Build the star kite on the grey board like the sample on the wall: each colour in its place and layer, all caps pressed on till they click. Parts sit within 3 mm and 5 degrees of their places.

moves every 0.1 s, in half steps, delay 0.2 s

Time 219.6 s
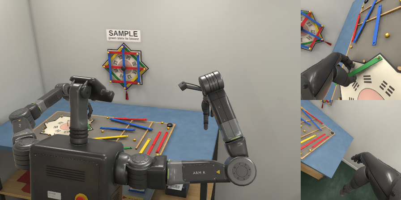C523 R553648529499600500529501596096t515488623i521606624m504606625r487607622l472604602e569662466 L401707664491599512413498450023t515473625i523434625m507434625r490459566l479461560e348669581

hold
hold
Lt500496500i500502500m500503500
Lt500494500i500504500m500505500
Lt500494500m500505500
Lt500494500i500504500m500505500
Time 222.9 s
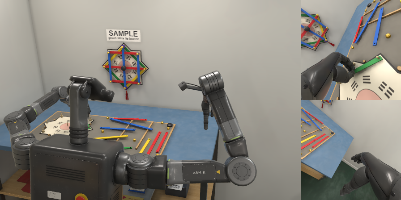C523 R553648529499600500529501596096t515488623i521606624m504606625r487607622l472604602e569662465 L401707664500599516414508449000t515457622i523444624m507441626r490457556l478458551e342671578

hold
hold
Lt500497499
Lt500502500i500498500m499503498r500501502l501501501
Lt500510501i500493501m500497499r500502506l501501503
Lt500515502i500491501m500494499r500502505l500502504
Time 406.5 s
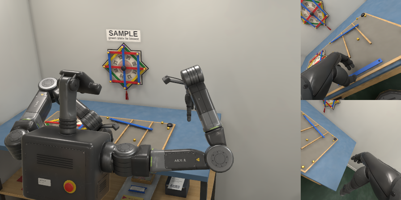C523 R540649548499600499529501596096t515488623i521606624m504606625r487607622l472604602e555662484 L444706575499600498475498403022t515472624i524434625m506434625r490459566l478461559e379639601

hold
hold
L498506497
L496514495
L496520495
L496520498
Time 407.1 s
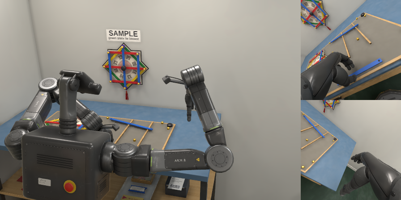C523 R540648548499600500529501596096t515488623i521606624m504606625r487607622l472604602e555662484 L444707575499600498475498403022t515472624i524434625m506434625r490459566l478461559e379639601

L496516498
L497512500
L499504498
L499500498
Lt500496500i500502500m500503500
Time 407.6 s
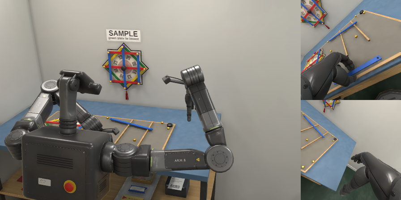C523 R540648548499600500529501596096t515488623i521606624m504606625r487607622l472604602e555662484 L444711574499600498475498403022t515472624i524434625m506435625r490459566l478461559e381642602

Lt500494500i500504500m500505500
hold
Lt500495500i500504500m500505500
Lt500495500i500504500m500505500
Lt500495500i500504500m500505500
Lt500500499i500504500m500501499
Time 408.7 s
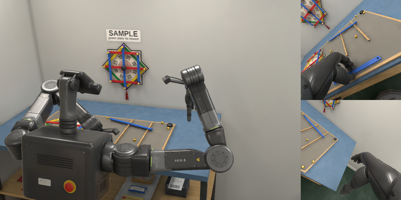C523 R540648548499600500529501596096t515488623i521606624m504606625r487607622l472604602e555662484 L444711574499600498475498403008t515465624i524442625m506441625r490459566l478461559e381642601

L497498500r500500497
L497498500r500500497l500500498
L497496500l500499498
L497484500
L499472498t500496499i499501500m500503499r500499498l500499498
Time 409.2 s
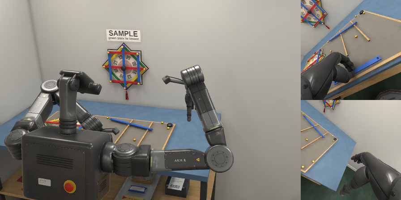C523 R540648548499600500529501596096t515488623i521606624m504606625r487607622l472604602e555662484 L444711574499600498475498403001t515459623i524444624m506443625r490460561l479461556e381642601

L499468498t500495498i499502500m500504498
L497474500t500494498r500499498l500499498
L497484500r500499498l500499498
hold
Lr499499498
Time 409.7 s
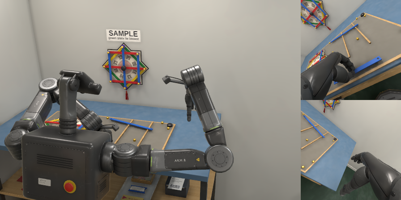C523 R540648547499600500529501596096t515488623i521606624m504606625r487607622l472604602e555662484 L444706574499600498475498403000t516458623i523445624m507442625r490459559l479459553e379639601

Ll500499499
hold
Lr500499499
hold
L497490500
L497474500
L494462505500498500500
L484460512500492500500
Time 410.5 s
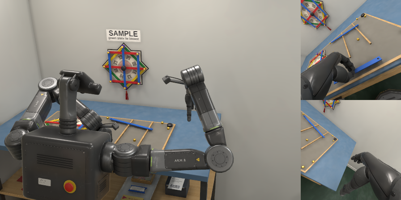C523 R540648548499600500529501596096t515488623i521606624m504606625r487607622l472604602e555662484 L444704574499600498475498403000t516458623i523445624m507442625r490457556l478458551e378638600

L469470525502484499500
L454484542502478499500
L439494555500470500500e434500504
L430498564500464500500e426486494
L425498567502462499500e425478486
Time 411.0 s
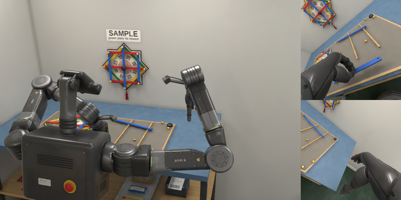C523 R540648547499600500529501596096t515488623i521606624m504606625r487607622l472604602e555662484 L439697579500600499484499401000t516458623i523445624m507442625r490457556l478458551e371636600

L425498567502462499500e423488487
L425496570503460500500e428502490
L425498570503460500500e434512491
L425498570503460500500e438516491
L424498568503462500500e439508485
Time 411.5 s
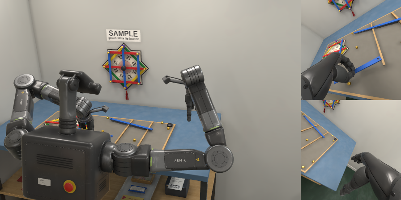C523 R540648547499600500529501596096t515488623i521606624m504606625r487607622l472604602e555662484 L419697598501600499521499402000t515458623i523445624m507442625r490457556l478458551e348635598

L422498570503460500500e447496479
L425498570503460500500e452492478
L427498569503462500500e458504484
L425500570503462500500e463512487
L425498570503460500500
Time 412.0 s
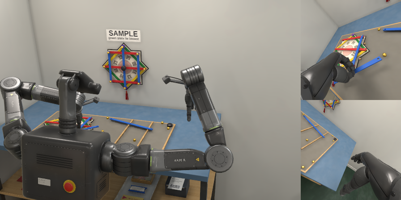C523 R540648547499600500529501596096t515488623i521606624m504606625r487607622l472604602e555662484 L400697617501600501553500415000t515458623i523445624m507442625r490457556l478458551e334636593

L423498571503460500500
L424498568504460502500
L424498568502460503500
L425498570501460502500e492508499
L425498570503462500500e494506499
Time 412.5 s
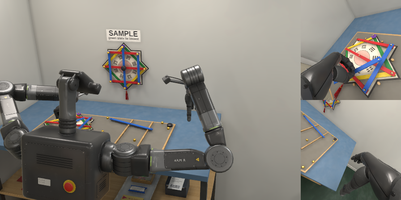C523 R540648548499600500529501596096t515488623i521606624m504606625r487607622l472604602e555662484 L381697635500600503579502438000t515458623i523445624m507442625r490457556l478458551e327640591

L428498568504462502500e502504503
L430500564504464502500
L438500558501468502500
L450506544501474502500
L467512529501482502500
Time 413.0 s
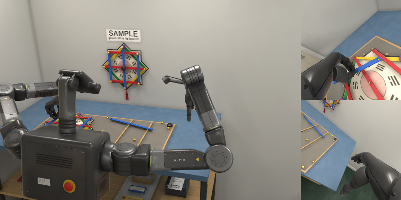C523 R539648548499600500529501596096t515488623i521606624m504606625r487607622l472604602e555662483 L363697652498600504595503468000t515458623i523445624m507442625r490457556l478458551e328642592

L482518516
L492516506
L497508500503498500500
L499500498
hold
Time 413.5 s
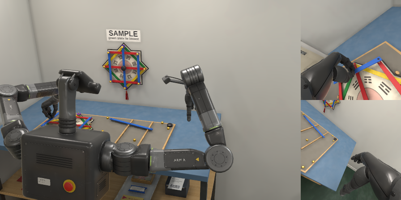C523 R539648548499600500529501596096t515488623i521606624m504606625r487607622l472604602e555662483 L357701658497600503597504478000t515458623i523445624m507442625r490457556l478458551e329644594

hold
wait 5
L498502497501500502500
L496504495502500503500
L496508495
L498510497
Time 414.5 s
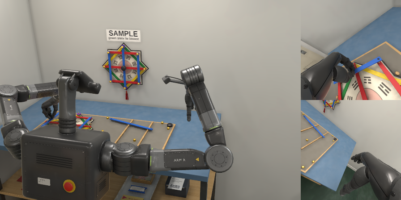C523 R539648548499600500529501596096t515488623i521606624m504606625r487607622l472604602e555662483 L357701658496600505598505479000t515458623i523445624m507442625r490457556l478458551e329644594

L499510498
L499510498
L499512498
L499512498
L499508498
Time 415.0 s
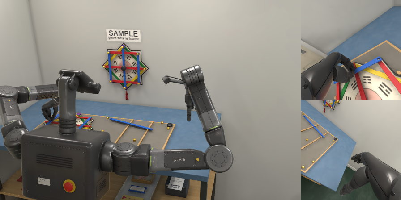C523 R539648548499600500529501596096t515488623i521606624m504606625r487607622l472604602e555662483 L357704658495600505598506479000t515458623i523445624m507442625r490457556l478458551e329645594

hold
hold
hold
Lt500496498i500499500m499504498r500500501l501501501
Lt500503500i501496501m499500499r500501502l501502503
Lt500510501i501492501m500496500r500501505l501502506
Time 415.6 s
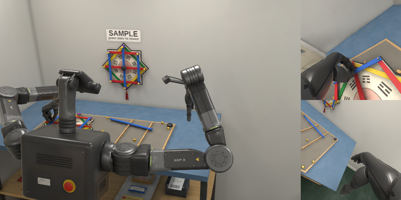C523 R539648548499600500529501596096t515488623i521606624m504606625r487607622l472604602e555662483 L357706658495600505598506479000t515458623i523445624m507442625r490457556l478458551e329646594

Lt500512501i501492501m500494500r500502505l501502507
Ll500501505
Lt500505501r500500502l500501503
Lr500500502
Lr500500502
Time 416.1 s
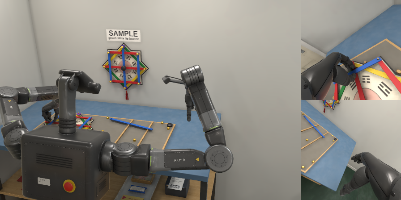C523 R539648548499600500529501596096t515488623i521606624m504606625r487607622l472604602e555662483 L357706658495600505598506479016t515468624i524437625m506437625r490459562l479461558e329646594

L499490498r500500502
L499476498r500500502e504484499
L504466499500502500500t500502500i500498500m500498500
L516466498500508500500r500501501
L532476496499516498500r500501501
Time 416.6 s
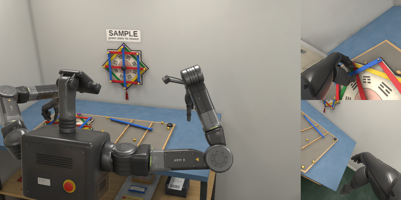C523 R539648548499600500529501596096t515488623i521606624m504606625r487607622l472604602e555662484 L357702658495600505597506478020t515471625i524436625m506436625r490459565l479461559e329644594

L546488496499524498500
L561496495499530498500
L571498492499534498500
L577498493499538498500e526490508
L577498493499538498500e529488509
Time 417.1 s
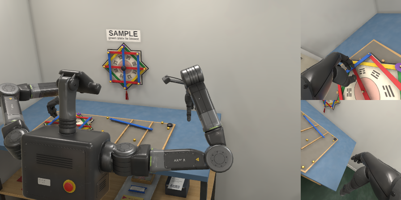C523 R539648548499600500529501596096t515488623i521606624m504606625r487607622l472604602e555662484 L370699657497600505591505458023t515472625i524434625m506434625r490460566l479461559e333642595

L578498495499540498500e529490509
L578498495499540498500
L578496495499540498500
L578498492499538498500
L577498493499538498500
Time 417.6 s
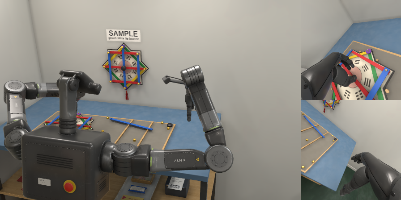C523 R540648548499600500529501596096t515488623i521606624m504606625r487607622l472604602e555662484 L388699656499600504573504432023t515473625i524434625m506434625r490460566l479461559e338640597

L578498495499540498500e534496510
L576498496499538498500e536494508
L578498495499538498500e535496507
L577498493497538500500
L580496494497540500500
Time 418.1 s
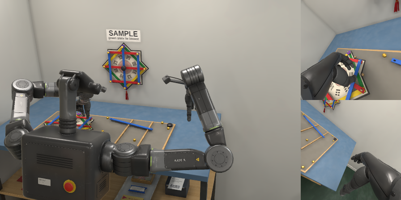C523 R540648548499600500529501596096t515488623i521606624m504606625r487607622l472604602e555662484 L409699655501600503547502412023t515473625i524434625m506434625r490460566l479461559e347640599

L578498495499540498500
L577498493499540498500
L577498493500538500500e539504506
L577498493500538500500e544502505
L578498495499538498500e546506506
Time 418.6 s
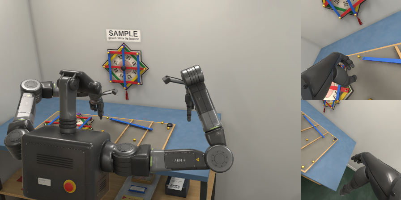C523 R540648548499600500529501596096t515488623i521606624m504606625r487607622l472604602e555662484 L431699653501600500510500401023t515473625i524434625m506434625r490460566l479461559e358641602

L578498495497538500500e546512506
L578496495500540500500e548512504
L577498493500540500500e551516505
L575496494499538498500e550518503
L571498495499534498500e550516501
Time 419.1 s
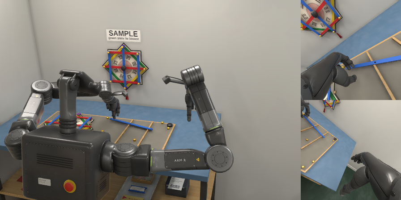C523 R540648548499600500529501596096t515488623i521606624m504606625r487607622l472604602e555662484 L450699652500600499479499402023t515473625i524434625m506434625r490460566l479461559e368643603

L561500495500530500500
L548506494500524500500
L529514496500516500500
L514520499
L502516499
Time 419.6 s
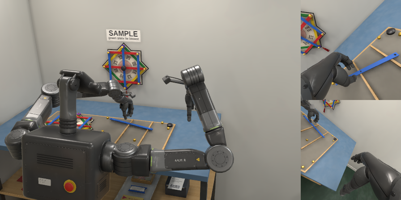C523 R540648548499600500529501596096t515488623i521606624m504606625r487607622l472604602e555662484 L466701651499600498454498411023t515473625i524434625m506434625r490460566l479461559e380647603

L499508498
L499500498502502499500
hold
hold
hold
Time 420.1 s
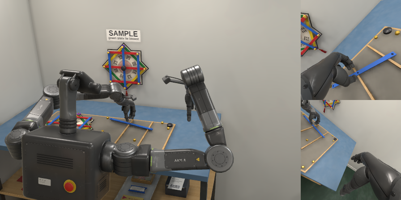C523 R540648548499600500529501596096t515488623i521606624m504606625r487607622l472604602e555662484 L467704651499600499452498412023t515473625i524434625m506434625r490460566l479461559e380649603

hold
L496498498
L494498499
hold
L496496498
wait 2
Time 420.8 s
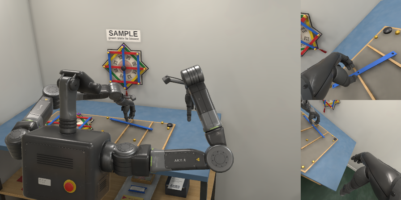C523 R540648548499600500529501596096t515488623i521606624m504606625r487607622l472604602e555662484 L467704651499600499452498412023t515473625i524434625m506434625r490460566l479461559e380649603

L498506497
L498514497
L498520497
L496520498
L496516498
L497510500
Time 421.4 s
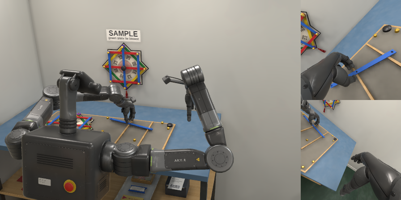C523 R540648548499600500529501596096t515488623i521606624m504606625r487607622l472604602e555662484 L467707651499600499452498412023t515473625i524434625m506434625r490460566l479461559e380651604

L499504498
hold
hold
Lt500496500i500503500m500502500
Lt500494500i500505500m500504500
Lt500494500m500504500
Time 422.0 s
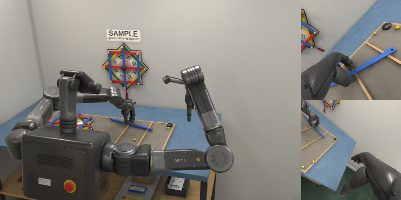C523 R540648548499600500529501596096t515488623i521606624m504606625r487607622l472604602e555662484 L466709651499600499452498412023t515472625i524434625m506434625r490460566l479461559e380652604

Lt500494500i500505500m500504500
Lt500495500i500505500m500504500
Lt500495500i500505500m500504500
Lt500499500i500501500m500505500
Lt500495498i499502499m500501499
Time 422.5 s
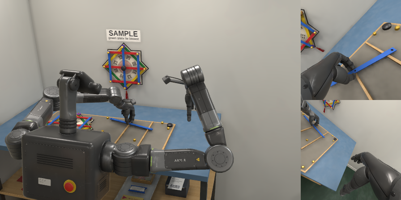C523 R540648548499600500529501596096t515488623i521606624m504606625r487607622l472604602e555662484 L466709651499600499452498412010t515465625i524441626m506440625r490460566l479461559e380652604

Lt501491496i499504498m500502498r500499498l500499498
Lr500500497l501500497
Lt501493498m500503499r500500497l501500497
Lm500502500r500500497l501500498
Lt500495499i499502499r500500497l500500498
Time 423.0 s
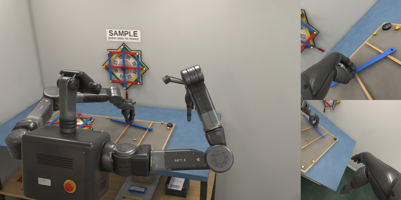C523 R540648548499600500529501596096t515488623i521606624m504606625r487607622l472604602e555662484 L466709651499600499452498412001t515459623i523444625m506442624r490459564l479461558e380652604

Lt500497499i500502500l500499498
Li500501500r500499498
Ll500499499
L497498500
Lt500495499i500501500m500502499r499499498l500499499
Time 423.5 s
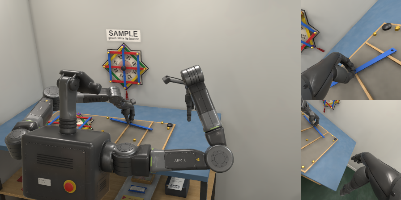C523 R540648548499600500529501596096t515488623i521606624m504606625r487607622l472604602e555662484 L466709651499600499452498412000t515459623i523446624m506443624r490459560l479460554e380652604

L499494498t501494498l500499498
L498484497t501493498i500502500r500499498
L499472498r500499498l500499498
L497466500r500499498
L497472500
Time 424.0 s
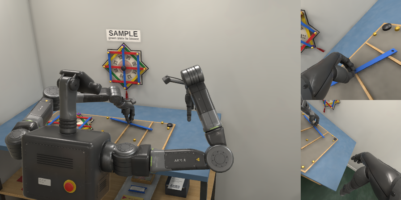C523 R540648548499600500529501596096t515488623i521606624m504606625r487607622l472604602e555662484 L467707651499600498452498412000t515458623i524446625m506442625r490458558l478459552e380651604

L496484498
L497492500
Le506494498
L499496498
hold
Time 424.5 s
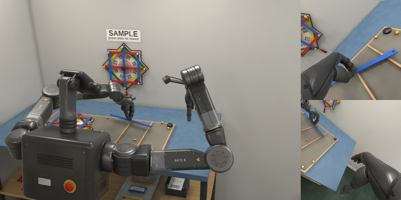C523 R540648548499600500529501596096t515488623i521606624m504606625r487607622l472604602e555662484 L466703651499600499452498412000t515458623i524446625m507442625r490457556l478458551e379649604

hold
hold
L496484498
L492468499500502500500
L479466498500508500500
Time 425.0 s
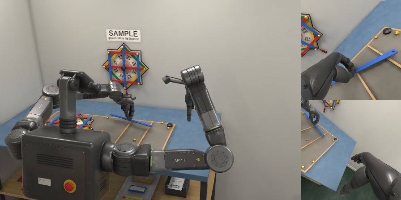C523 R540648548499600500529501596096t515488623i521606624m504606625r487607622l472604602e555662484 L466702651499600498452498412000t515458623i524446625m507442625r490457556l478458551e380648603

L463478500499516498500
L440488502499524498500
L421494504500532497500e413510507
L407498501500538497500e400514502
L402498502500540497500e402522498
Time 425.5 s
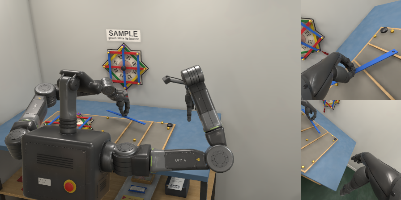C523 R540648548499600500529501596096t515488623i521606624m504606625r487607622l472604602e555662484 L458697651499600498441498419000t515458623i524446625m507442625r490457556l478458551e371647604

L402498502499540498500e407526491
L401498503499540498500
L401498503499542498500
L400498502500542500500
L400498502500540500500
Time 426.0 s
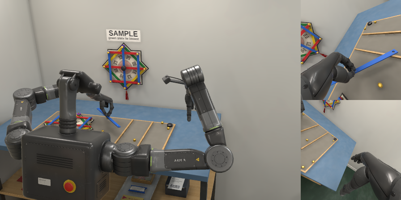C523 R540648548499600500529501596096t515488623i521606624m504606625r487607622l472604602e555662484 L434697652501600499417500444000t515458623i524446625m507442625r490457556l478458551e346652603

L401498503500542497500e446524480
L402500502499542498500e457520482
L401498503499542498500e463518483
L400500502499542498500e471516487
L404498504499540498500
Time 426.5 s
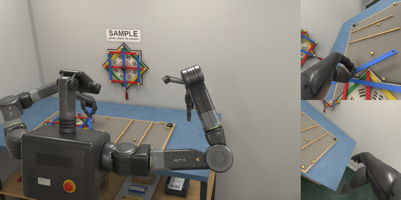C523 R539648548499600500529501596096t515488623i521606624m504606625r487607622l472604602e555662483 L409697653501600499403501477000t515458623i524446625m507442625r490457556l478458551e330659598

L405496503499540498500
L410500502500538500500
L425504503500532500500
L444508501498524501500
L467516499498514501500
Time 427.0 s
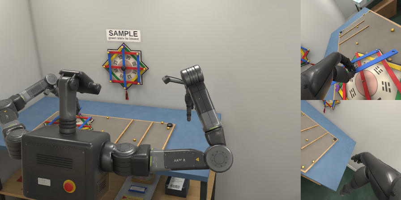C523 R539648548499600500529500596096t515488623i521606624m504606625r487607622l472604602e555662484 L384697654503600498401503514000t515458623i524446625m507442625r490457556l478458551e324663595

L484520499
L494514499
hold
L499500498
L500500497500502500500
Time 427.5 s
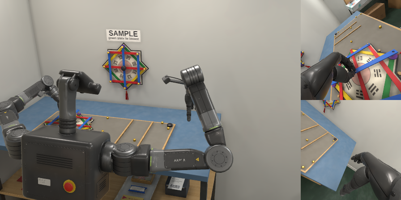C523 R539648548499600500529501596096t515488623i521606624m504606625r487607622l472604602e555662484 L379701654502600497402503520000t515458623i524446625m507442625r490457556l478458551e324665595

hold
L499498498500500500500
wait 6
L499498498500500497500
L500498500499500496500
L498500501498500494500
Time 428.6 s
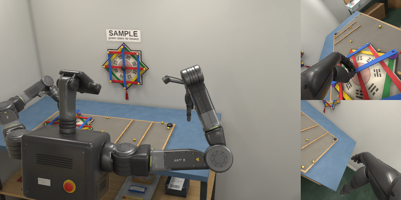C523 R539648548499600500529501596096t515488623i521606624m504606625r487607622l472604602e555662484 L379701654502600497402503520000t515458623i524446625m507442625r490457556l478458551e324665595

L497500500498500494500
L499500498500498493500
L499500498501498494500
L499504498
L499508498
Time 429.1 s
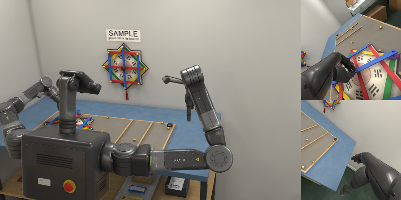C523 R539648548499600500529501596096t515488623i521606624m504606625r487607622l472604602e555662484 L379702654508600496402508519000t515458623i524446625m507442625r490457556l478458551e324666594

L499510498e501498502
L499510498
L499510498
L499514498
L499508498i499502499
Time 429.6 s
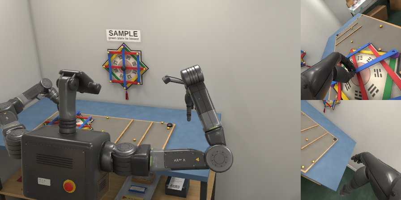C523 R539648548499600500529501596096t515488623i521606624m504606625r487607622l472604602e555662483 L379704654508600496402509519000t515458623i524446625m507442625r490457556l478458551e323666594

L499502498
hold
hold
Lt500497498i500501499
Lt500503500i500497500m500499499r500500503l500501501
Lt500510501i500492501m500496500r500501504l501502504
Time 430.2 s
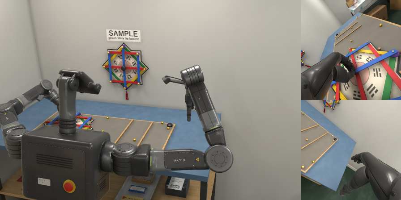C523 R539648548499600500529501596096t515488623i521606624m504606625r487607622l472604602e555662483 L380706654508600496402509519000t515458623i523446625m507442625r490457556l478458551e323667594

Lt500512502i501491501m500494501r500502508l501502505
hold
Li500497500
Lr500500502l500500502
hold
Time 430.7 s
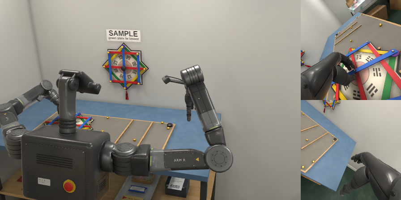C523 R539648548499600500529501596096t515488623i521606624m504606625r487607622l472604602e555662484 L379706654508600496402508519017t515469624i524437625m507436625r490459564l479460556e323667594

L499492498l500500502
L499480498502500503500
L500468497505500506500
L500458497504500509500l500501501
L500460497504500509500
L502466499503500508500
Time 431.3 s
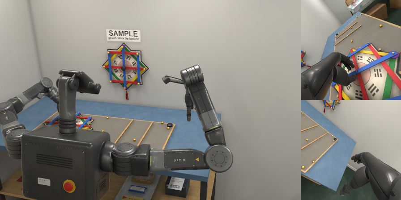C523 R539648548499600500529501596096t515488623i521606624m504606625r487607622l472604602e555662483 L379702654505600498402505519019t515470624i523436625m507436625r490459566l478460559e323666594

L500480497502500506500l501500500
L499490498
hold
hold
hold
